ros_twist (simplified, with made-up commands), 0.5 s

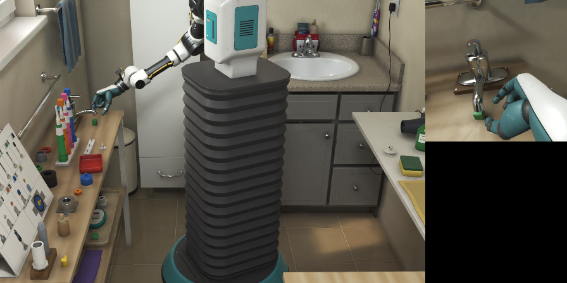R 378 -506 48, 49 46 -74, 68 -74 -1, 16, tips 15 25 124, 16 68 126, 7 43 74, -10 40 66, -21 39 59. Base. Camera 936 1778 1040, -39 -80 -44, -90 44 0

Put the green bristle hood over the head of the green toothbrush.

twist: {linear: {x: 0.000, y: -0.014, z: -0.027}, angular: {x: 0.03, y: -0.02, z: 0.24}}
gripper: {position: 0.016}
thumb: {thumb_x: 0.000, thumb_y: 0.000, thumb_z: 0.000}
index: {index_x: 0.000, index_y: 0.000, index_z: 0.000}
middle: {middle_x: 0.000, middle_y: 0.000, middle_z: 0.000}
ring: {ring_x: 0.000, ring_y: 0.000, ring_z: 0.000}
little: {little_x: 0.000, little_y: 0.000, little_z: 0.000}
cmd_vel: {linear: {x: 0.000, y: 0.000}, angular: {z: 0.000}}
